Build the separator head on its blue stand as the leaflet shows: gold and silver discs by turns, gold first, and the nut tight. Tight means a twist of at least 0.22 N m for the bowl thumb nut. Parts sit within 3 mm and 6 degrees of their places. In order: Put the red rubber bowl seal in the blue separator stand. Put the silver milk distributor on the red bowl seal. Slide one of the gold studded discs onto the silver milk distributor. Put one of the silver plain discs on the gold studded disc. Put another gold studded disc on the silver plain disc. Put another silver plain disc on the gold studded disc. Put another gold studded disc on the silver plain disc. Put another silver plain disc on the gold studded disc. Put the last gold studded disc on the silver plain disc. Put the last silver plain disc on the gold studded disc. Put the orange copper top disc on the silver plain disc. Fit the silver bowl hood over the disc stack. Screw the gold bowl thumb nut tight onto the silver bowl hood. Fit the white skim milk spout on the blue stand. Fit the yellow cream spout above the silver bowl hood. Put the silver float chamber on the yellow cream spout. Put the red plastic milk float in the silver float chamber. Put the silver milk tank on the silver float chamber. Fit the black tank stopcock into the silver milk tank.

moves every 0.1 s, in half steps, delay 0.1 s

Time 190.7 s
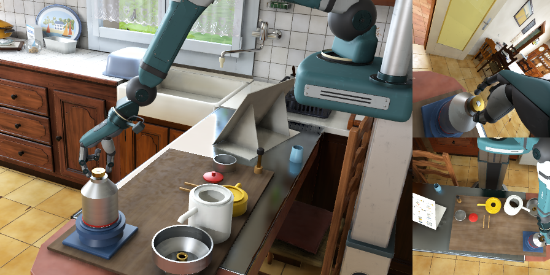C523 R436633501500600500401500485018t500521625i530566626m507544569e511507517

Rt508513499i494487497
Rt511509500i493489497
Ri494492497
Rt511507499i494493497
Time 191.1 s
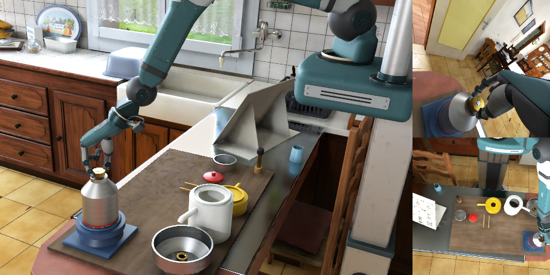C523 R437633501500600500401500485008t500528625i530558625m507544569e511507517

Rt511508499i494493497
Rt512509498i493493496
Rt513509498i493493497
Rt513510497i492492496
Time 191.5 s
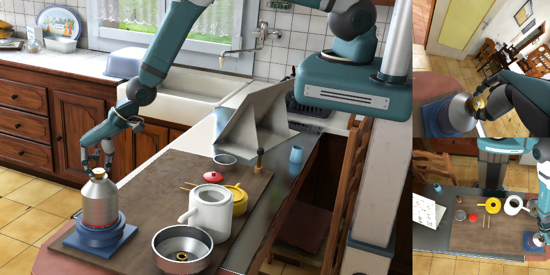C523 R436633501500600500401500485013t504525625i526561625m507544569e511507517

Rt512511497i493491497
Rt510513497
Rt505500500i497501500
Rt503498500i499503500
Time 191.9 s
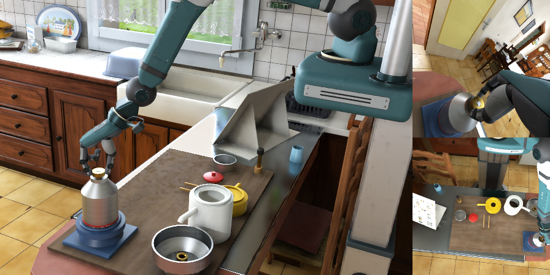C523 R436634501500600500401500485018t514522625i516565625m507544569e511507517

Rt502496500i499505500
Rt498496500i500504500
Rt491498500i507501500
Rt484503500i514497500
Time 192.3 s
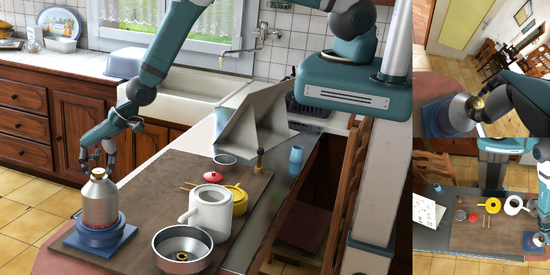C523 R436633501500600500401500485023t516519625i515569626m507544569e511507517

Rt483507500i517493500
Rt488509499i511492499
Rt498510500i503490499
Rt505512499i495488497
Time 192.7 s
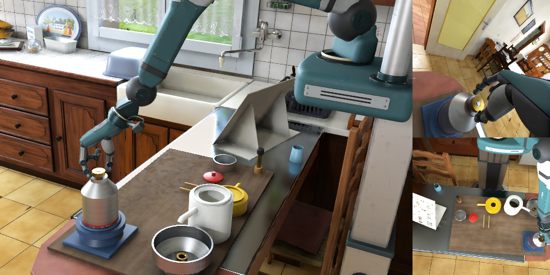C523 R436633501500600500401500485014t497524624i533563625m507544569e511507517

Rt509513499i493487497
Rt510508500i494492498
Rt510507500
Rt511507499i493493497
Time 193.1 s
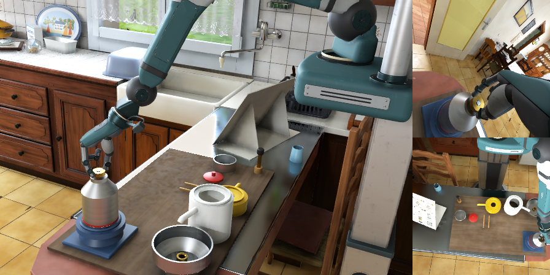C523 R437633501500600500401500485008t499528624i530558625m507544569e511507517

Rt512508498i493493496
Rt513509498i492493496
Rt514510498i493493496
Rt513511498i493492497
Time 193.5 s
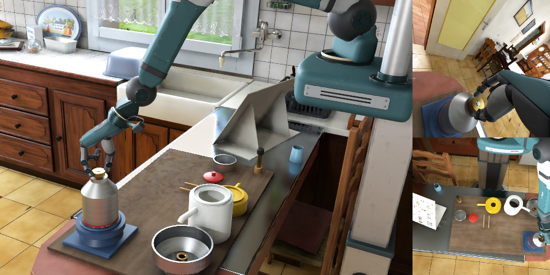C523 R436633501500600500401500485014t504524624i525561625m507544569e511507517

Rt512512497i495490497
Rt510512497i497489497
Rt504499500i497501500
Rt502496500i498504500
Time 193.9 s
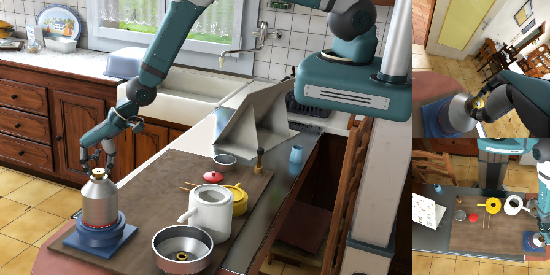C523 R436633501500600500401500485017t514522625i516565626m507544569e511507517

Rt501495500i499504500
Rt495497500i504503500
Rt488501500i512499500
Rt483506500i517495500
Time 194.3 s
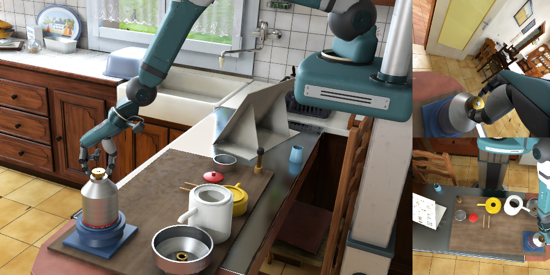C523 R437633501500600500401500485024t515518625i515569626m507544569e511507517

Rt484508500i515493500
Rt493509500i506491499
Rt503512499i498489498
Rt509513499i493487497
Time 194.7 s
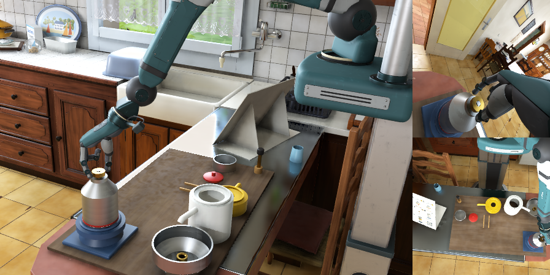C523 R437633501500600500401500485014t497524625i533563626m507544569e511507517

Rt511509500
Ri495493498
Rt511507499i494493497
Rt512508499i493494497
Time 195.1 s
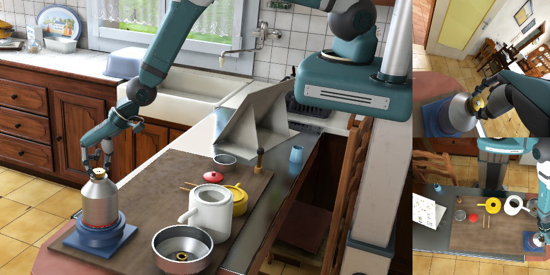C523 R437633501500600500401500485009t500527625i530558625m507544569e511507517

Rt513508498i492494496
Rt513509498i492493497
Rt514511498i493492497
Rt513512497i494491497
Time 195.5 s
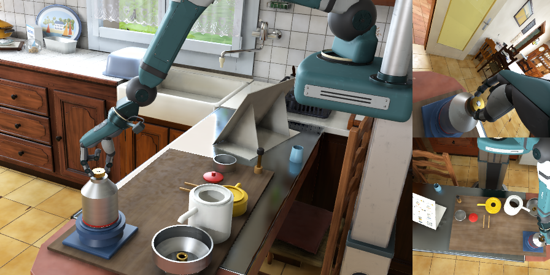C523 R437633501500600500401500485015t505523625i523562625m507544569e511507517

Rt512512497
Rt508500500i496502500
Rt507497500i498504500
Rt505496500i498506500
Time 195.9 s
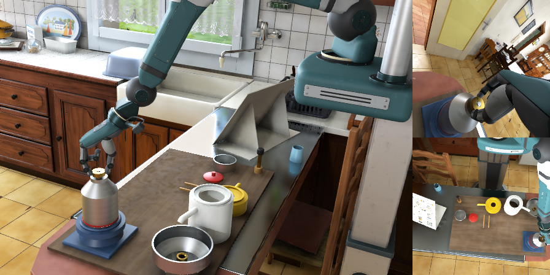C523 R436634501500600500401500484018t511521624i516564625m507544569e511507517

Rt498496500i502504500
Rt490499500i509501500
Rt484504500i515496500
Rt483508500i516493500
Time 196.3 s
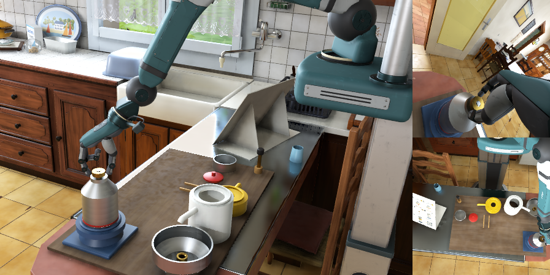C523 R436633501500600500401500485024t513517625i518569626m507544569e511507517

Rt490509500i510492500
Rt499511500i501490499
Rt507513499i494487497
Rt509513499i492487496
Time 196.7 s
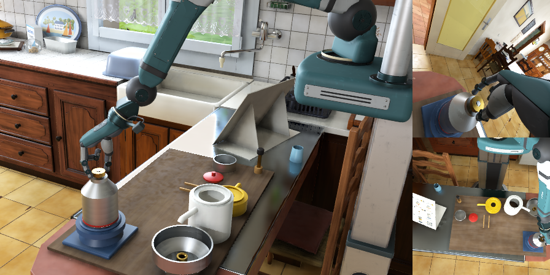C523 R436633501500600500401500485011t498526625i533561626m507544569e511507517

Rt510508499i494492497
Rt510507499i494493497
Rt512507499i494493497
Rt513508499i493494497
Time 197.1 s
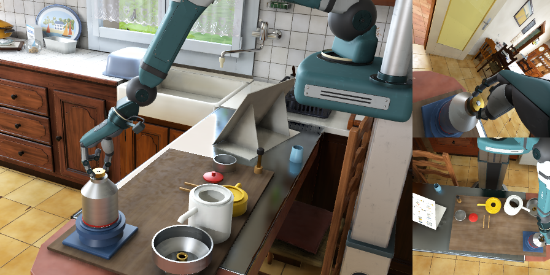C523 R437633501500600500401500485009t499527624i529558625m507544569e511507517

Rt515508499i493494497
R499500503500500500500t516508499i492494497
Rt517509498i493493497
Rt518510498i494492497
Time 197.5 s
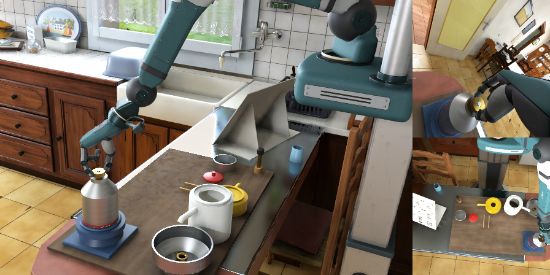C523 R437634501500600500401500484013t501525624i522561625m507544569e511507516

hold
Rt514497501i497504500
Rt514495501i498507500
Rt505496500
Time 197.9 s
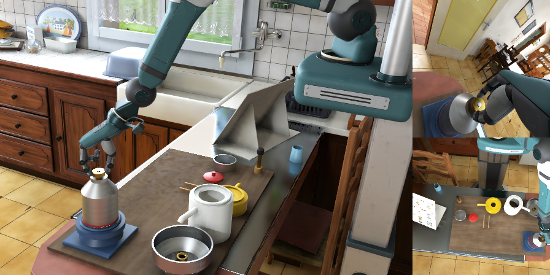C523 R436634500500600500401500484017t510521624i516563625m507544569e511507516

Rt494498500i505503500
Rt486502500i513498500
Rt482507500i517494500
Rt487509500i513492500
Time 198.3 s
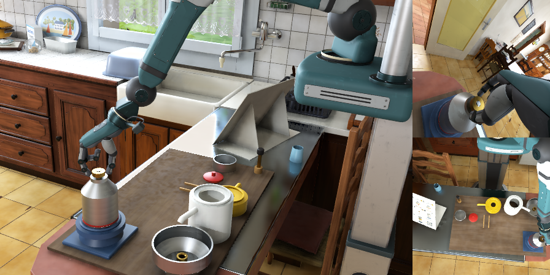C523 R436634501500600500401500485023t510518624i520569625m507544569e511507517

Rt495510500i504491499
Rt504512500i496489498
Rt509513499i493487497
Rt510509500i494491498
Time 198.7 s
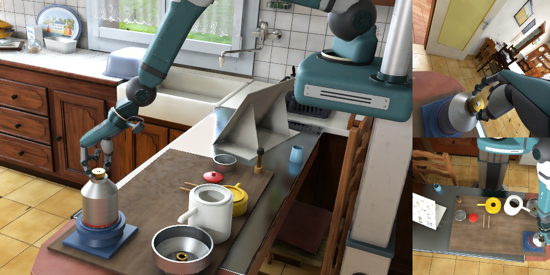C523 R436634501500600500401500485009t498527625i531559625m507544569e511507517

Rt510508500
Rt511508499i494493497
Rt512508499i493494497
Rt514508498i492494496
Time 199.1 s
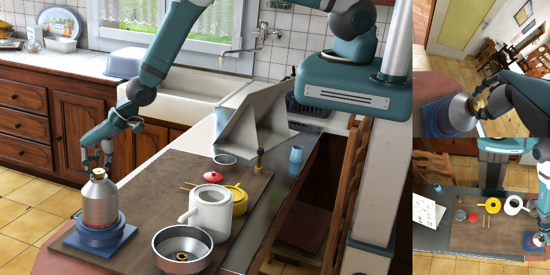C523 R437634501500600500401500485010t500527624i528558625m507544569e511507517

Rt516508498i492494496
Rt516509498i492493497
Rt516511498
Rt516512499i496491498
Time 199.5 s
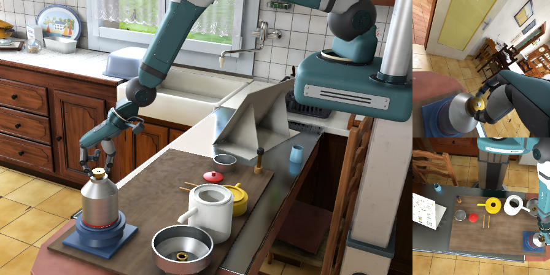C523 R436634501500600500401500484015t504523624i519563625m507544569e511507517

Rt512510499i498492498
Rt512503500i498498499
Rt507497500i498505500
Rt505495500i498506500
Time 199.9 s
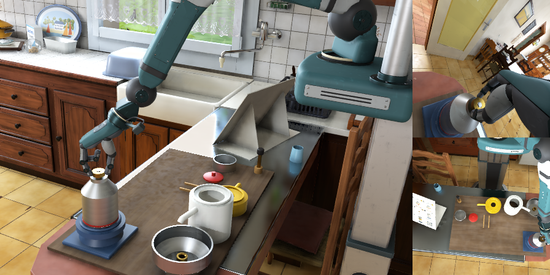C523 R437634500500600500401500484018t512522624i516564625m507544569e511507516

hold
Rt500498500i500503500
Ri501501500
Rt499500500
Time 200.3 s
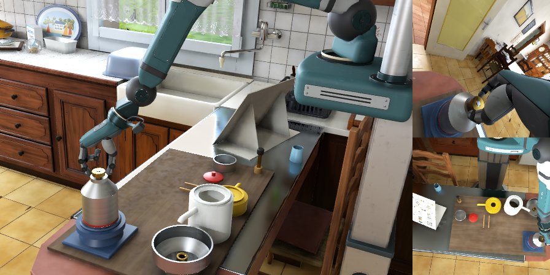C523 R436634501500600500401500485025t515517624i515570625m507544569e511507517

Rt500501500i500501500m500500501
Rt500503500i500503500m500499504
hold
Rt500501500i500504500m499499504
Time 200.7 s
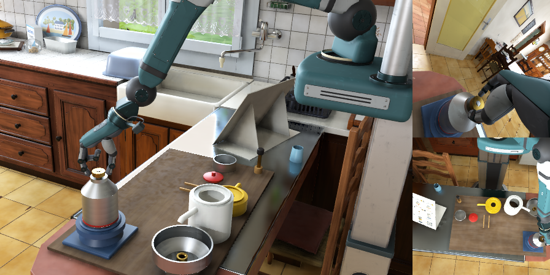C523 R436634501500600500401500485024t515519624i515571625m507544572e511507517

Rt500499500i500503500
hold
hold
R500502500
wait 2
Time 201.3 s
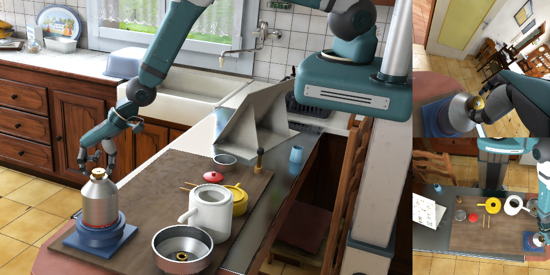C523 R436634501500600500401500485025t515519624i515575625m506543574e511507517

R501500502
R501502502
hold
R500502500
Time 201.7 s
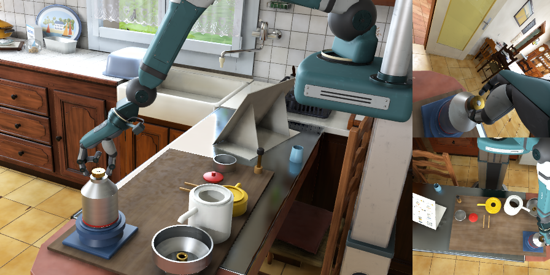C523 R436634501500600500401500485025t515519624i515575625m506543574e511507517

hold
hold
R500502500
hold
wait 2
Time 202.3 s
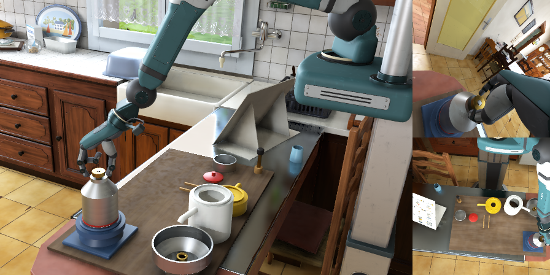C523 R436635501500600500401500485025t515519624i515575625m506543574e511508517

hold
R500496500
hold
R500496500
R503496501
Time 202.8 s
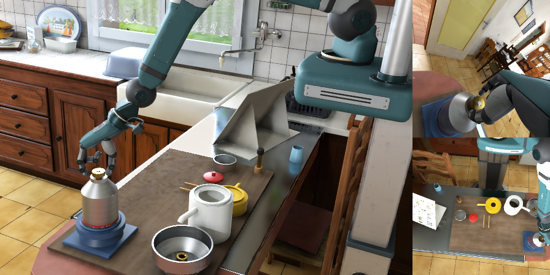C523 R436634501500600500401500485025t515519624i515575625m506543574e511507517

R501494502
R500496500
hold
hold
hold
